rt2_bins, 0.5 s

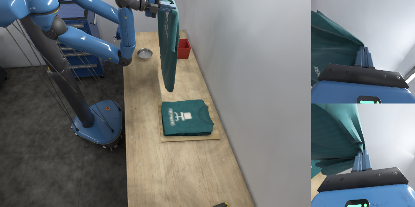R 650 -241 1594, 98 1 -20, 20 0 98, 3. L 646 182 1592, 98 2 -21, 21 0 98, 2. Base. Camera 463 -1059 1991, 9 58 -81, 99 -12 3

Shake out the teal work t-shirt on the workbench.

0 128 128 128 128 128 128 248 128 128 128 128 128 128 255 161 126 129
